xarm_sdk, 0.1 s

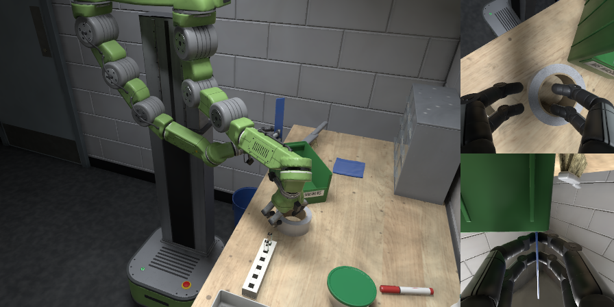R -41 469 170, -64 75 17, -76 -64 -6, 0, tips 18 -6 145, 18 6 146, -18 6 146, -18 -6 146. L 263 581 56, -33 -14 -93, -78 60 19, 40, tips 18 28 130, 18 -28 130, -18 -28 130, -18 28 130. Camera 1104 737 794, -79 -32 -52, -38 93 1
right.set_servo_cartesian([-40.7, 468.5, 169.9, -19.6, 79.6, 110.7])
right.set_gripper_position(0)
right.move_thumb(18.3, -6.3, 145.4)
right.move_index(18.4, 5.6, 145.9)
right.move_middle(-18.4, 5.5, 145.9)
right.move_ring(-18.4, -6.4, 145.5)
left.set_servo_cartesian([263.2, 581.4, 56.3, 168.7, -18.1, -124.3])
left.set_gripper_position(267)
left.move_thumb(18.0, 27.6, 130.2)
left.move_index(18.4, -28.0, 130.4)
left.move_middle(-18.4, -27.7, 130.2)
left.move_ring(-18.4, 28.2, 130.2)

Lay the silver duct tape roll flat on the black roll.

right.set_servo_cartesian([-40.4, 468.3, 168.1, -19.3, 79.8, 111.0])
right.move_thumb(18.4, 24.8, 124.4)
right.move_index(18.4, -37.1, 110.5)
right.move_middle(-18.4, -36.8, 110.7)
right.move_ring(-18.4, 35.6, 111.6)
left.set_servo_cartesian([260.5, 580.0, 35.5, 168.7, -17.9, -124.4])
left.set_gripper_position(270)
left.move_index(18.4, -27.7, 130.3)
left.move_middle(-18.4, -27.3, 129.6)
left.move_ring(-18.4, 28.3, 130.1)
